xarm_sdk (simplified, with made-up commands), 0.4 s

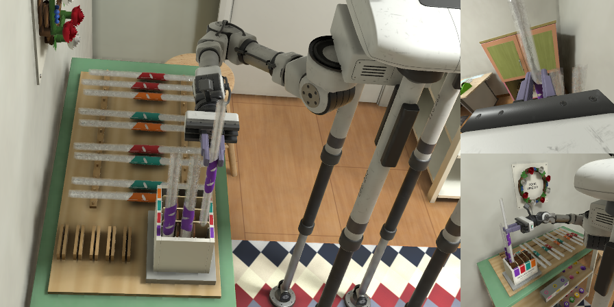R 529 292 374, 0 100 0, 100 0 0, 17. Base. Camera 688 1304 1366, -13 -71 -69, -99 6 13
arm.set_servo_cartesian([529.5, 292.0, 373.8, -40.1, -89.8, -50.0])
arm.set_gripper_position(135)
base.move(0.0, 0.0, 0.0)

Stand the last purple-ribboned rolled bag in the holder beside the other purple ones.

arm.set_servo_cartesian([529.7, 291.5, 362.7, -55.5, -89.8, -34.7])
arm.set_gripper_position(126)
base.move(-0.1, -0.1, 0.0)
